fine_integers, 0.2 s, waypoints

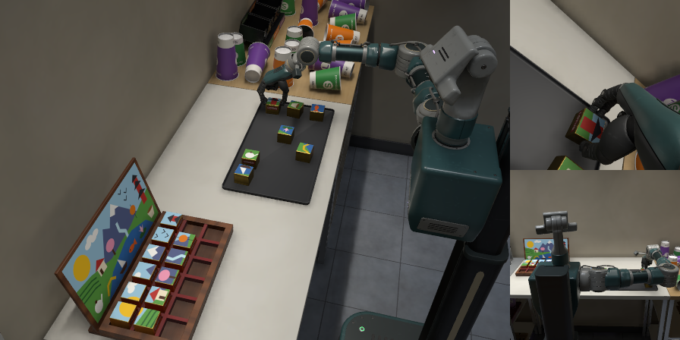R 558 -480 43, 0 0 -100, 100 3 0, 44, tips 15 17 125, 24 75 125, 6 76 126, -10 40 66, -21 39 59. Base. Camera 237 978 1032, 19 -73 -66, -97 -26 0
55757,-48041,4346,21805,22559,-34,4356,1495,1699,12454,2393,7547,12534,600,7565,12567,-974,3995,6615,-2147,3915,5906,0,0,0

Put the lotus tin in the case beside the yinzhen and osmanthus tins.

55757,-48041,4946,21792,22539,-13,2926,1544,2081,12403,2342,7498,12533,600,7466,12516,-979,3996,6629,-2153,3892,5851,-6,16,4
